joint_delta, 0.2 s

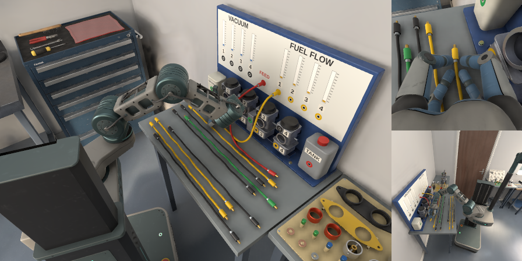R joints 57 51 53 83 -64 43 69, 276 -547 23, 72 6 -70, -42 -75 -51, 23, tips 0 -23 158, 22 0 157, 0 19 155, -19 0 155. Torso joints 549. Base. Camera -591 -282 800, 70 -14 -70, -26 -96 -7

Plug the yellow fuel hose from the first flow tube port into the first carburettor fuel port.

R500499502499503500500511t500500500i501500500m500511504r490500504 B500500500
